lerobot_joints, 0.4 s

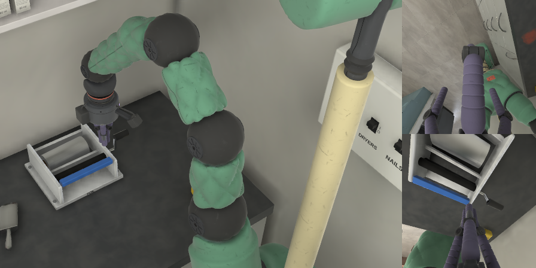R joints 86 -10 27 101 -3 42 -56, 57 -619 143, -1 0 -100, -48 -88 1, 2. L joints -31 24 10 82 -18 76 37, 495 -13 337, 0 0 -100, 0 -100 0, 102. Torso joints 278. Camera 565 419 1334, -44 -55 -71, -82 57 6
{"right_j1.pos": 86.0, "right_j2.pos": -10.0, "right_j3.pos": 27.0, "right_j4.pos": 100.8, "right_j5.pos": -2.8, "right_j6.pos": 41.9, "right_j7.pos": -55.7, "right_grip.pos": 2, "left_j1.pos": -30.7, "left_j2.pos": 23.6, "left_j3.pos": 10.0, "left_j4.pos": 82.1, "left_j5.pos": -17.8, "left_j6.pos": 75.5, "left_j7.pos": 36.9, "left_grip.pos": 100, "t1.pos": 278.3}

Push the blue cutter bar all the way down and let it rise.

{"right_j1.pos": 77.0, "right_j2.pos": -8.2, "right_j3.pos": 29.9, "right_j4.pos": 101.8, "right_j5.pos": -7.7, "right_j6.pos": 36.9, "right_j7.pos": -43.3, "right_grip.pos": 0, "left_j1.pos": -30.7, "left_j2.pos": 23.5, "left_j3.pos": 10.0, "left_j4.pos": 82.2, "left_j5.pos": -17.8, "left_j6.pos": 75.5, "left_j7.pos": 36.9, "left_grip.pos": 100, "t1.pos": 278.3}
